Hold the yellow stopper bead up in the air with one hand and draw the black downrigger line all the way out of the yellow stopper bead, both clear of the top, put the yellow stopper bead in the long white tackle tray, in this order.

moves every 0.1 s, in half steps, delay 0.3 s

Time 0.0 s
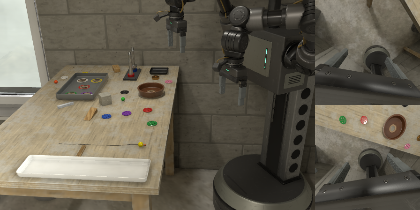C525 R514606625500600500461500592110e560533683 L561632544500600500460500592110e621554527

hold
B503500502
B510500508
B520500517
B531501526
L497504495 B541501534
R497502493 B549502540
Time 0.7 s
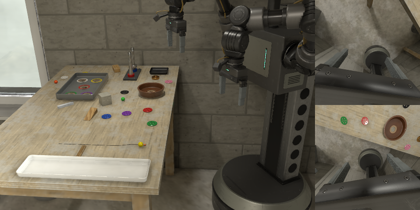C525 R512606621500600499459500591110e556533680 L560632542499600500459500591110e620554525

L500502498 B557502546
B563503552
B567503555
L500500498 B570504558
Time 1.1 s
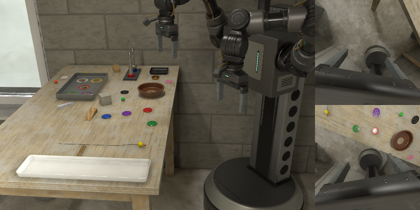C525 R500606598500600500449500586110e537533661 L557632525500600500449500586110e618554515

B573504559
B573504559
B570504557
B568504556
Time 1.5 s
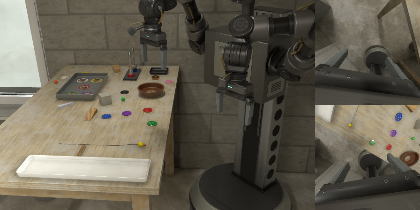C525 R487606562500600500435500576110e514533631 L556632499500600500435500576110e618554500

B563503551
B557503545
B549502540
B540502532
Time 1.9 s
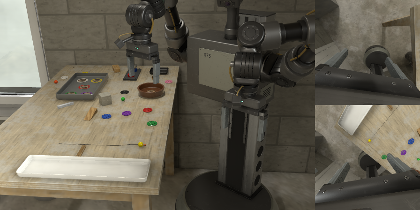C525 R481606530500600500425500566110e499533606 L557632478500600500425500566110e619554489

B530501523
R501498506 L501496504 B521501516
R499498506 L497498504 B510501507
L497498504
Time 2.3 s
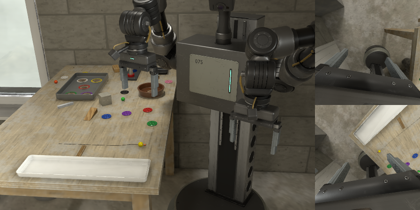C525 R479606504500600500418500558110e489533580 L561633461500600500418500558110e621554478

hold
hold
hold
hold
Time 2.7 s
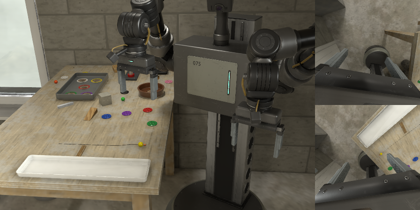C525 R478606500500600500417500556110e486533574 L561632458500600500417500556110e620554475

hold
hold
R499510510500508500496 L495494505496504499500 B500500500
R497524518500516500488 L487492506490510499494
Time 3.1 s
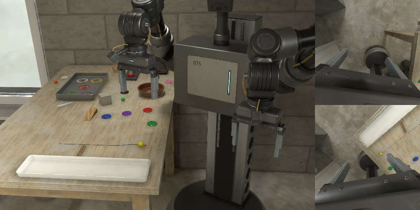C525 R478606500500600500417500556110e486533574 L561633458500600500417500556110e621554475

R496538528500526500500 L478486511484516498500
R493548535500532500482 L471480516480520497490
R494554542500536500500 L467476518478522497500
R494556542500538500492e439510514 L467478518476524497495
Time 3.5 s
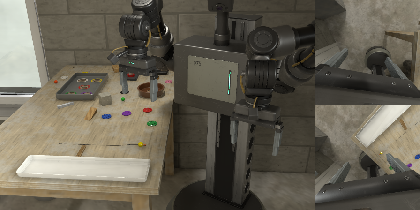C525 R478610503500600500423500564098e483532575 L559631459500600494421504561104e619552477

R494554542500538500500e426520510 L467478516476524497500
R492554539500538500492e419528504 L467478516476524497496
R492554541500538500500e421532503 L465478517476524497500
R494554542500538500492e431532502 L465476517476524497496
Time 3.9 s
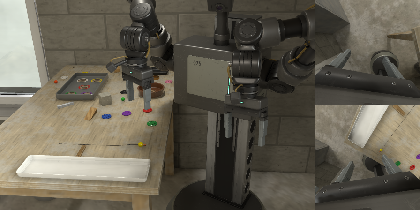C525 R477622511500600500443500582082e472534578 L553627462500598478432516571095e613546482

R494556540500538500500 L467476518476524497500
R496556540500538500492 L467476518476524497496
R496556540500536500500 L467476518476524497500
R494554542500536500492 L465476517478524497495
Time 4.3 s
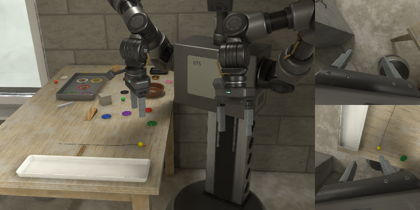C525 R476631518500600500464500593066e460539579 L546622465498593464443529577087e608542486

R494558542500538500500 L465476519476524497500e470474538
R494560540500538500495 L465476517476524497497
R495572536500534498500 L467476518478522497500
R496580530500528500500 L469478516480520497500
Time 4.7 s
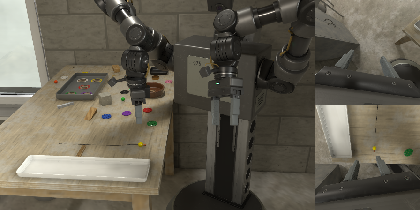C525 R475643526500600499489501599050e451544580 L540618469493586450458543580078e601537492

R497572518500516500500 L476484511484516498500
R499552508500506500500 L483490508490512499500
R502526502
L498496502498502500497
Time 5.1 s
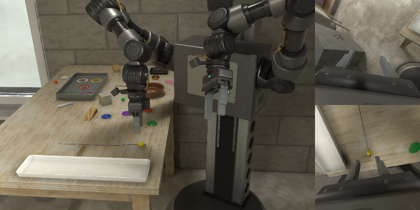C525 R474658533500600500512500599045e444551577 L533613472486578439471556578075e596533499

L502498500498500500497
hold
L500500500
hold
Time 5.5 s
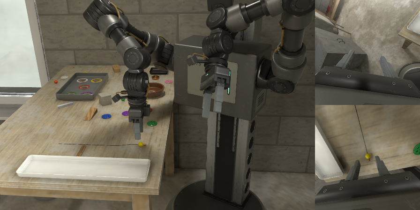C525 R474663534500600500513500599045e442556574 L532612473484576437474559577072e594532501

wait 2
R498520500
R498538502502500500494e483538479
R498550502
R498546502500500500489
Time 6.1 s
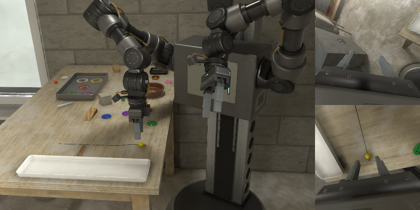C525 R474663534500600500513500599045e442556574 L532612473484576436474559576072e594532501

R500540502
R502530502e486532486
R500516500
hold
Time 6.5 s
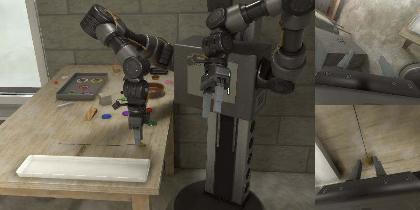C525 R473671534500600500513500599034e439563569 L531612473484576437474559577072e594532502

hold
R502500500500500500466
hold
R500500500
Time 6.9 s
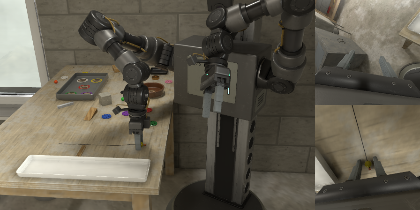C525 R473675534500600500513500599034e438567567 L531612473484576436474559577072e594532501

hold
hold
hold
R498474500 L491494505496506499500
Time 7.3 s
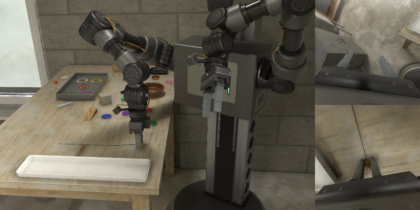C525 R474675534500600500513500599019e438567567 L532612473484576436474559576072e594532501

R498446502 L482488510490512499494
R496412501 L471480518482518497500
R495392503 L464474523476524497494
R492380501e519426565 L460470525472526496500
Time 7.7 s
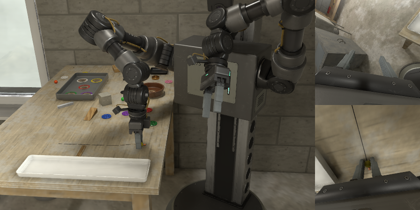C525 R473674534500600500513500599019e438567568 L531612473484575436475559576072e594532502

R494380501e525430566 L460470523472526496496
R494380501e529436563 L458472522472528496500
R494382501e530444559 L458472524474528496495
R493380493500504498500e533448549 L458470524474528496500
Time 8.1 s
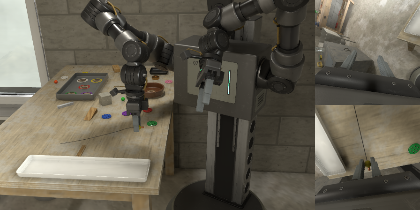C525 R472654534500600500512500599019e440554580 L524607477475565429487571569061e589530508

R490380484501508496500 L458470526474528496495
R488386468501516492500 L458472524472528496500e483492534
R487396452502524488500 L458472524472526498495
R487412437502532484500 L458472524474526496500
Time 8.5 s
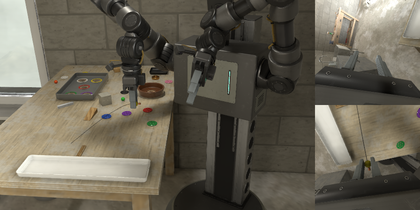C525 R471626534501600500514500599019e447540594 L515600483461551423503584554047e584528516

R486426429503534482500 L458472526474528496495
R484438425501536482500 L458472526474528496500
R484444427500536484500 L458472528474528496495
R488456442500528488500 L456470528474526496500
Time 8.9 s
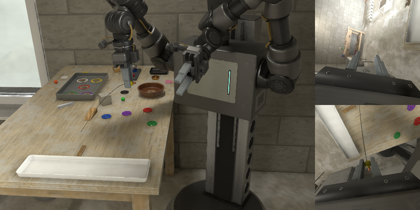C525 R468607526509600499528498596019e454536592 L507595487449539423513592538042e581527521

R492470460501520492500 L451474529474526498497
R495486479501510496500 L435482531476524499500e469510506
L419492533480522497500e453516505
L409502529486514498500e441524506
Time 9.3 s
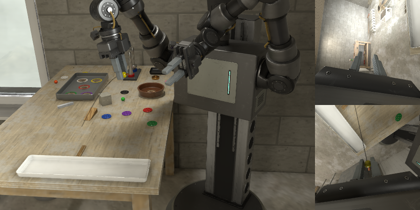C525 R465595511521598496550493586019e465536580 L498589494434525429521597515028e578527523

R498502500 L412512524492508499500e436528507
L431516514e446526508
L454510508
L479504503
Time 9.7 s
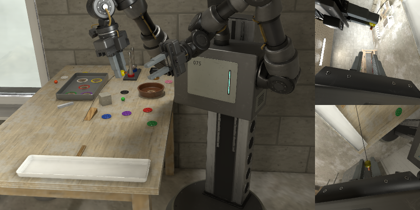C525 R465594510522598496552492585019e465536579 L484587499427518435524597501029e570530524

hold
hold
hold
L500500500
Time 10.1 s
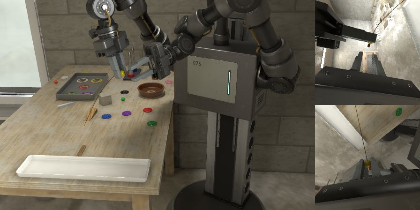C525 R465594509522598496552492585019e465536578 L473590501426518435524597499029e562534525

hold
hold
hold
L491504507500500500495
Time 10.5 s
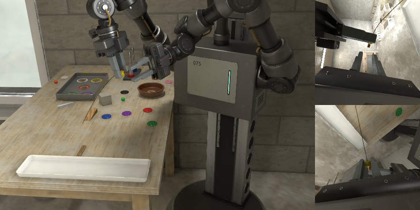C525 R465594509522598496552492585019e465536578 L473590501426518436524597499029e562534525

L480506515500500500491
L473506518
L475506517
L487504508
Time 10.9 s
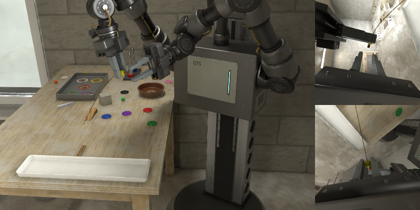C525 R465594509521598496552492585019e465536578 L473590502426518436524597499029e561534526

hold
hold
L502498500500502500480
hold
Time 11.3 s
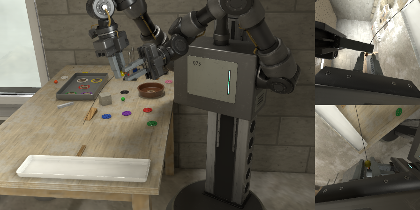C525 R465594509522598496552492585019e465536578 L468591505426518436524597499020e557536528

hold
hold
hold
hold
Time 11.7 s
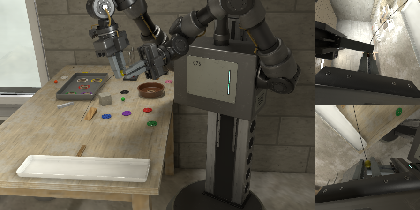C525 R465594509522598496552492585019e465536578 L468591505425518436524597499005e557536528

L518496490
L536492477
L556486464504498499500
L569484455511498495500e576476448
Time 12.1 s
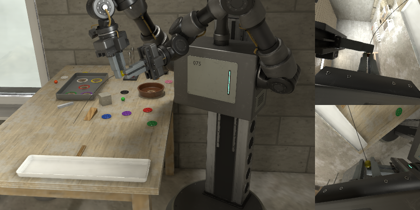C525 R465594509522598496552492585019e465536578 L468591505425518436524597499005e557536528

L578482451522498491500e603476430
L585482445528496486500e623484415
L587482444533496484500e630498414
L587484444535496483500e630508422
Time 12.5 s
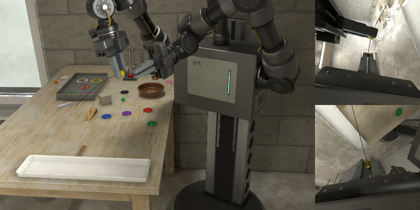C525 R465594509522598496552492585019e465536578 L480588497426522436526597504005e573531517

L587482446535496483500e625516431
L584482447533496484500e615520444
L587480446533496484500e606524455
L586480448533496484500e594526465
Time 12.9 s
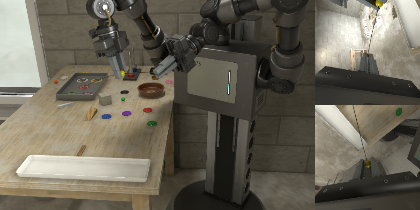C525 R465594509522598496552492585019e465537578 L497585486431544442536590526005e599532500

L589480446535496483500e585526474
L589480446533496482500
L586480448533496484500
L586480450533496484500
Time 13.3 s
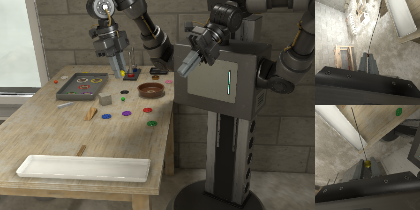C525 R465594509521598496552492585019e465536578 L512581476438561451543579544005e614536494

L586480450533496484500
L581480453531496484500e515496510
L564484463524496487500e502488516
L542488476516496490500e495484520
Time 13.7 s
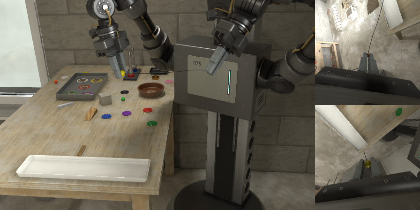C525 R465594509522598496552492585019e465536578 L533577464448579468551559563005e629541490

L520494487
L507496495503498496500
hold
R500500500 L500500500
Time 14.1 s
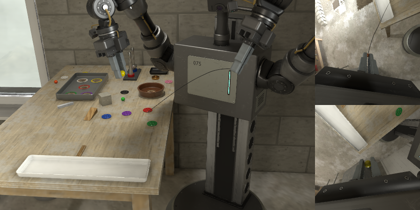C525 R465594509521598496552492585019e465537578 L544574458454586480553545572005e629540492

hold
hold
R488518496500504500500 L485508518502496498500
R477542491502508502500 L468516540507492497500
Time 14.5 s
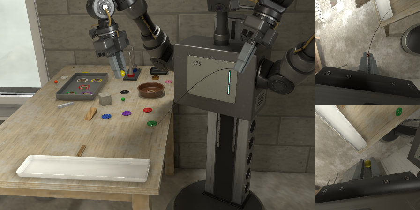C525 R465594509521598496552492585019e465536578 L545574457455587481553543573005e629539493

R460568484503510507500 L447524563509488495500
R450584481503512510500 L432530577511484494500
R447592478503514510500 L429534585513482492500e436484507
R447594478503514510500 L429536589515482492500e428484510
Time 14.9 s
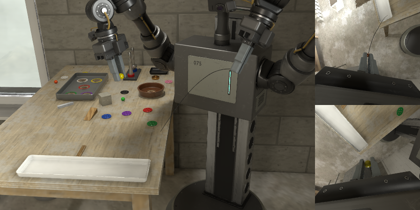C525 R463597509521598496555492583019e462538578 L542575460457588481552542575005e627539493

R445594478503514510500 L429534589515482492500e424486511
R447592478502514512500 L429534587515482494500e421490515
R447594476502514512500 L429532589515480494500e423484529
R447596476503514510500 L431534589513480494500e419486533
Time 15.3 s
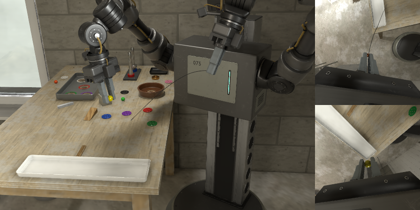C525 R451618504513599497563494577019e452549571 L527583479465592484543531585005e610535495

R451594479503514510500e473566460 L431532589513482494500e415494528
R454598481503514510500 L429534589515482494500e408504523
R464594485503510508500 L429534587515482492500e407508527
R473588488501506506500 L429534589515482492500e405512531
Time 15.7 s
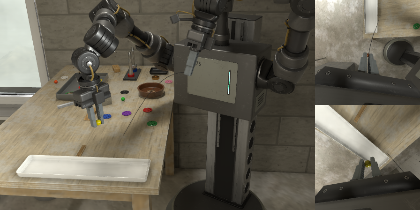C525 R442635500506600498570497571019e449557565 L514589495470595488533522592005e598533500

R487564494e478548487 L431536587513482494500e409518531
R496538499e480536495 L433542585513482494500e411524530
R500516502 L436558578511484495500e416532520
L444574565511486495500
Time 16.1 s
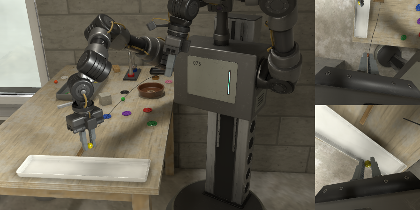C525 R434654496501600500575499566019e444570558 L500596513477597494522511597005e579534506

R502500500 L457594546508490497500
L469604530506494499500
L480614515
L487616506
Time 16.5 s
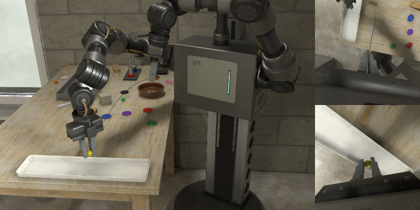C525 R433659497500600500575500566019e441575558 L487607529482598499510503599005e561540511

L490616503
L490616501
L490614501
L492608501
